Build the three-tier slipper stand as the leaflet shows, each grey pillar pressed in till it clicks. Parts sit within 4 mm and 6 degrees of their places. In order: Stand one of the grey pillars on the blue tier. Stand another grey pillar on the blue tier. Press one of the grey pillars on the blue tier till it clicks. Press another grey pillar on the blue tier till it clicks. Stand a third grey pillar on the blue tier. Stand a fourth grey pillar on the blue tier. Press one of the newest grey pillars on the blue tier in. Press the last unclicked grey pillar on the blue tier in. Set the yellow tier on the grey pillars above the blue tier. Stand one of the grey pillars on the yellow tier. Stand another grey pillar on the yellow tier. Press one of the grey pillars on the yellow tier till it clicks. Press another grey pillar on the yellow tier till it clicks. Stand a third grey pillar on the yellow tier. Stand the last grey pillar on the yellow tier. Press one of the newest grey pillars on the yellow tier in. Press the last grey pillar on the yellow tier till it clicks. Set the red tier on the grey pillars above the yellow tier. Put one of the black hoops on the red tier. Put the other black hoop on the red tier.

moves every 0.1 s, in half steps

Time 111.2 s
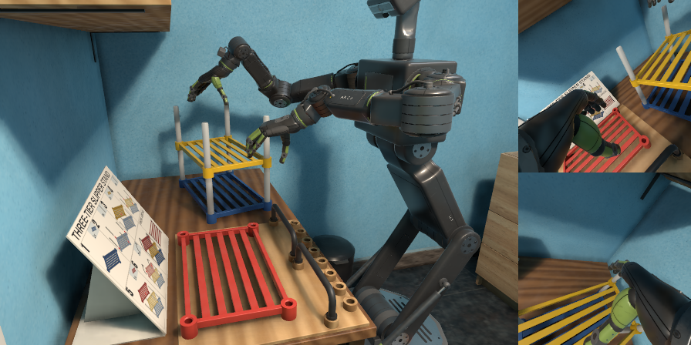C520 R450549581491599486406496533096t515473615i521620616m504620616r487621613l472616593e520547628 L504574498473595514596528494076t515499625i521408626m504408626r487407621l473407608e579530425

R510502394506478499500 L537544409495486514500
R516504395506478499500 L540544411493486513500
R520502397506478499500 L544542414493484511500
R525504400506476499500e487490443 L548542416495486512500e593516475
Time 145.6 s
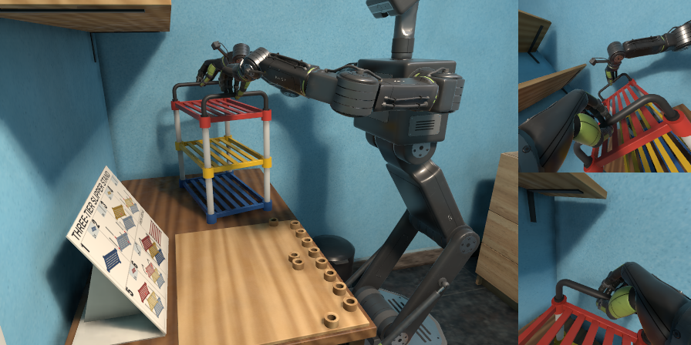C520 R437536634440580502455463581010t515534624i521559625m504559624r487555621l472557609e534541653 L479535549474582551535557426010t516466624i522441625m504440625r487441622l472443609e551525453

R504508498
hold
hold
Rt501515495i499491497m501495498 Lt500486495i499510496m500505498r500502499
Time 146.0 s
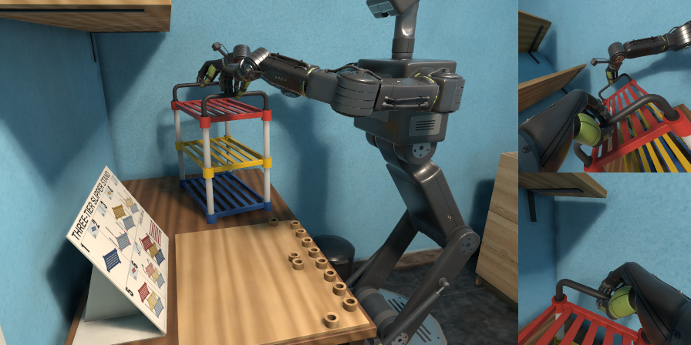C520 R437537634440580502455463581010t515534624i521559625m504559624r487555621l472557609e534542653 L479535549474582551535557426010t516466624i522441625m505440625r487441622l472443609e551525453

Rt500505498i500497499m500498499 Lt500495499i499503499m500502500r500501500
Rt500499500i500501500m500501500r500501500l500501500 Lt500501500i500499500m500499500r500499500l500499500
Rt500497500i500503500m500503500r500504500l500504500 Lt500503500i500497500m500497500r500497500l500496500
Rt500495500i500505500m500505500r500506500l500506500 Lt500505500i501495500m500495500r500495500l500494500
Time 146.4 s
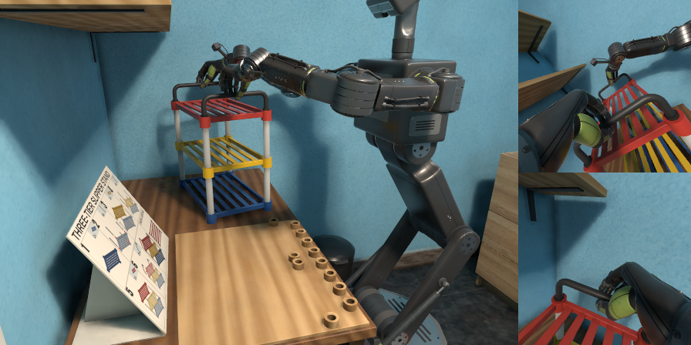C520 R437537634440580502455463581016t515531624i521562625m504561624r487558621l472559609e534542653 L479536549474582551536557426016t516468624i522438625m505438626r487439622l472441609e551525453

R502498498t500482500i500518500m500517501r500520500l500519500 Lt500517500i500483500m500484500r500484500l500478500
Rt500473500i500528500m500524501r500526501l498526501 Lt499527501i500473500m500476500r500471499l500474501
Rt500467500i500533500m500529501r500534501l500529497 Lt499533500i499467500m500472500r501471501l499471497
Rt500478500i500523500m500524500r501521500l500521495 Lt500522500i499477500m499476500r501481500l500480494
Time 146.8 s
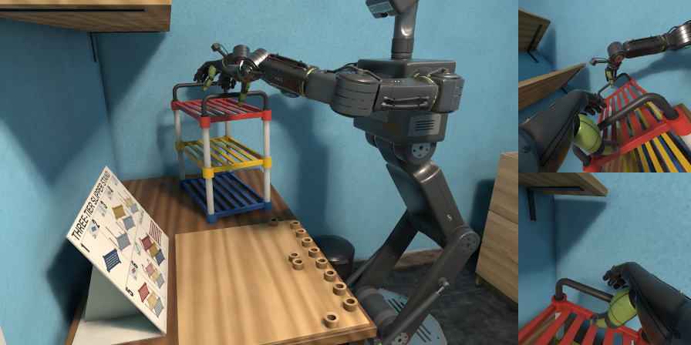C520 R437537634440580502454464581080t515499625i521597626m504591626r487592623l471591609e534542653 L479536549474582551536557426079t515500625i522404626m505409626r488407622l471408608e551525453

Rt500487499m500516499r500516499l502511495 Lt500513499m499485499r500487499l501489495
Rr500508499l501508496 Li500497499r500492499l501492496
Rl500506497
Lt500501500i500499500r500498500
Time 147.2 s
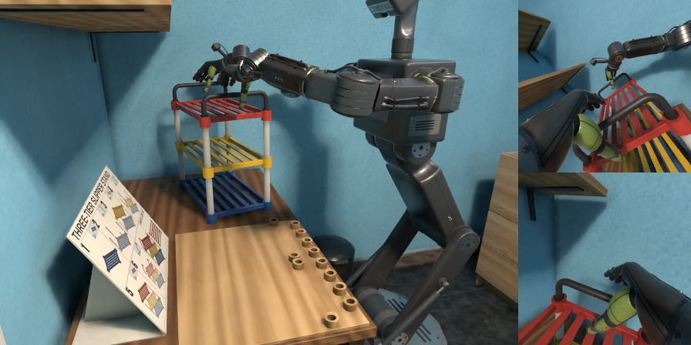C520 R437537634440580502455464581096t515491624i521602625m504602625r487602622l473599605e534542653 L479536549474582551536557426095t515508624i521398625m504398625r488398622l472400605e551525453

hold
L504496498
hold
R506492499 L505494494
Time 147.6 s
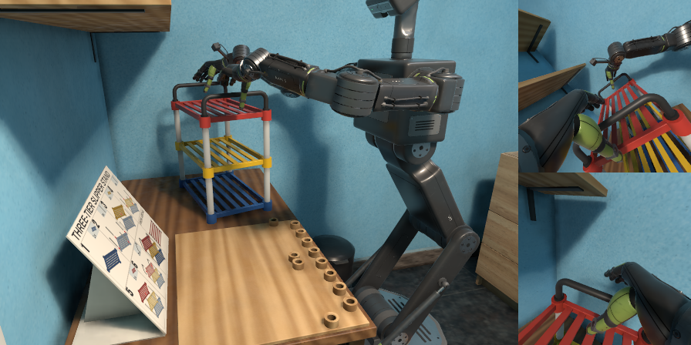C520 R437537634440580502454464581096t515491624i521602625m504602625r487602622l472601604e534542653 L479536549474582551536557426096t515509624i521397625m504398625r488397622l472399604e551525453

R520476498 L510476483
R537456496 L519454472
R555442491 L534438461
R572438487e514476517 L551436455e532466461
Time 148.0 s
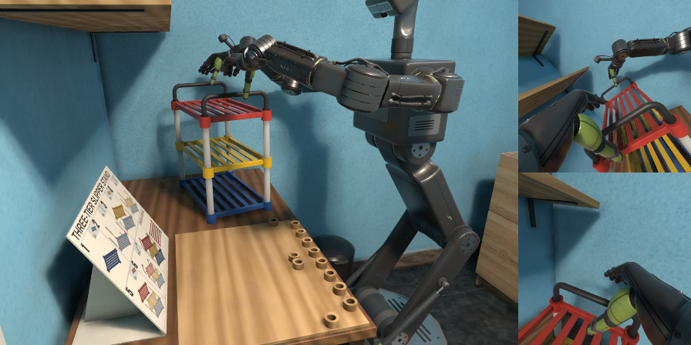C520 R446528633440580502455463581096t515491624i521602625m504602625r487602622l472601604e535539655 L484526543474582551536557426096t515509624i521398625m504398625r488397622l472399604e554521448

R584448484 L567446456e543466452
R586462480 L578462463
R570476483 L565476474
R547484489 L544484484
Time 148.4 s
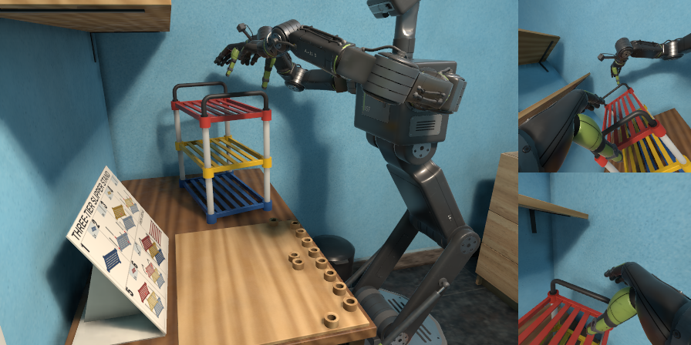C520 R462521630439580502455463581096t515491624i521602625m504602625r487602622l472601604e539536659 L498519536474582550536557426096t515509624i521398625m504398625r488397622l472399604e564516438

R523494494 L521492492
R506498497
hold
L504498498
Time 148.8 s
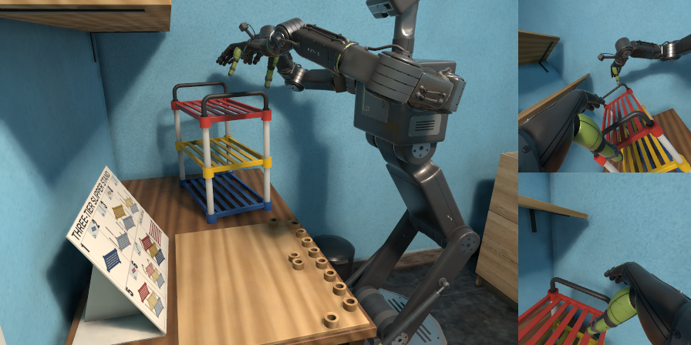C520 R463521630440580502454464581096t515491624i521602625m504602625r487602622l472601604e540535660 L499518535474582550536557426096t515509624i521398625m504398625r488397622l472399604e565515437

L506498499
hold
hold
hold
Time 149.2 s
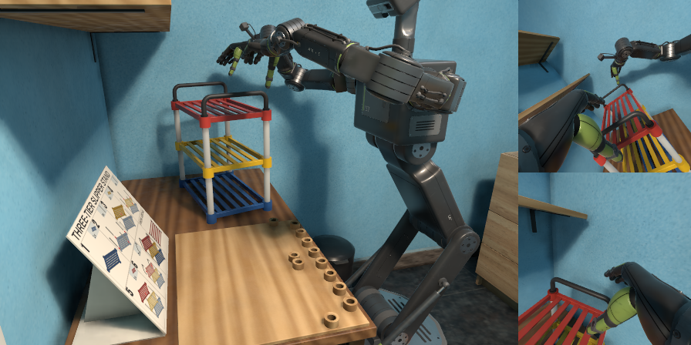C520 R463520630440580502454464581096t515491624i521602625m504602625r487602622l472601604e540535660 L500518535474582550536557426096t515509624i521398625m504398625r488397622l472399604e565515437

hold
hold
hold
hold
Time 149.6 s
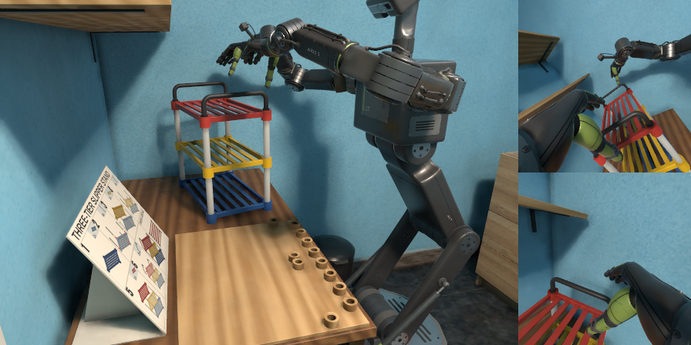C520 R463520630440580502454464581096t515491624i521602625m504602625r487602622l472601604e540535660 L500518535474582550536557426096t515509624i521398625m504398625r488397622l472399604e565515437

hold
hold
hold
hold
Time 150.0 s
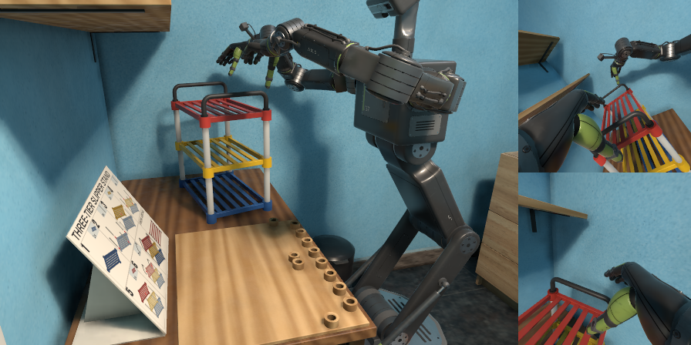C520 R463520630440580502454464581096t515491624i521602625m504602625r487602622l472601604e540535660 L500518535474582550536557426096t515509624i521398625m504398625r488397622l472399604e565515437

done
